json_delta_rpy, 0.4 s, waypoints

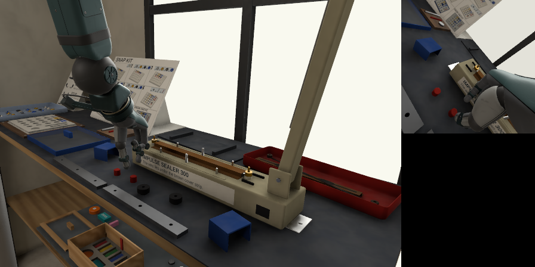R 206 -449 55, 0 0 -100, 27 -96 0, 15, tips 15 25 124, 15 67 125, 6 43 74. Base. Camera -323 -80 310, 63 -72 -28, -75 -66 3

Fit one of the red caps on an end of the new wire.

{"arm": {"position": {"x": -1.3, "y": 1.7, "z": -16.9}, "rotation": {"roll": 0.0, "pitch": -0.1, "yaw": 0.1}, "thumb": {"thumb_x": -0.1, "thumb_y": 0.5, "thumb_z": 0.0}, "index": {"index_x": 0.1, "index_y": 1.4, "index_z": 0.0}, "middle": {"middle_x": -0.1, "middle_y": 0.5, "middle_z": -0.5}}, "base": {"forward": -0.1, "left": 0.0, "turn_left": 0.0}}
